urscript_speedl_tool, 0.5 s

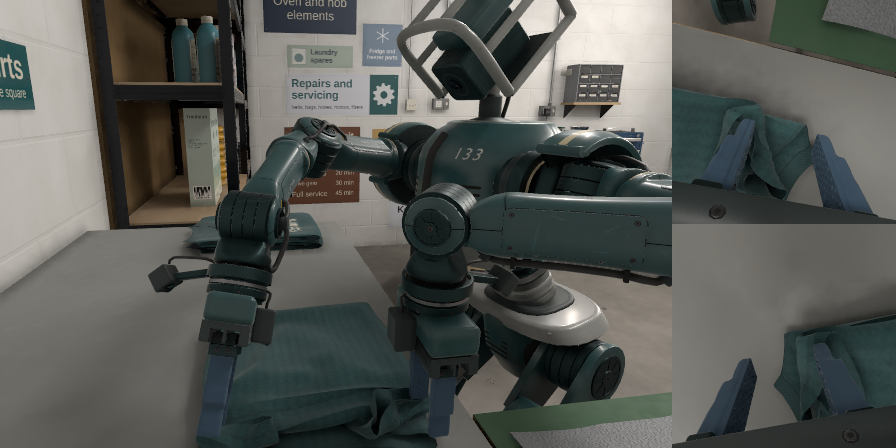R -123 302 401, -13 87 -48, -14 46 88, 50. L 99 310 431, 0 100 4, 16 4 -99, 50. Base. Camera 1153, 0 24 97, 100 0 0

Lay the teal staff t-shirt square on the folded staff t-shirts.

speedl(in_tool([0.000, -0.002, -0.063, -0.03, -0.03, 0.00]), a=5) # right
rq_move(140) # right
speedl(in_tool([-0.013, 0.010, -0.056, -0.06, 0.01, 0.00]), a=5) # left
rq_move(140) # left
set_base([0.000, 0.000, 0.000])
